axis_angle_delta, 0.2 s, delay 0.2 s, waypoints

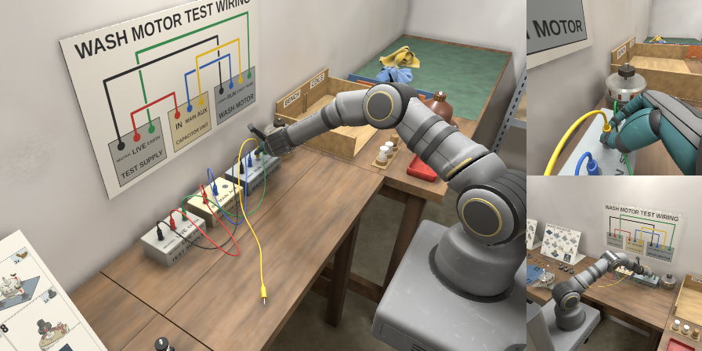R 690 -200 90, 70 4 -72, 0 -100 -5, 1, tips 12 29 104, 13 48 105, 6 37 55. Base. Camera 109 621 742, 46 -66 -60, -83 -56 0

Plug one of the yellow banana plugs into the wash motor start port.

position: 0.0 0.2 -1.8; rotation: -0.89 -0.44 0.11 0.2; thumb: 0.3 2.2 -0.9; index: 0.4 -2.1 -1.0; middle: 0.0 0.1 -0.2
base: 0.0 -0.1 0.0
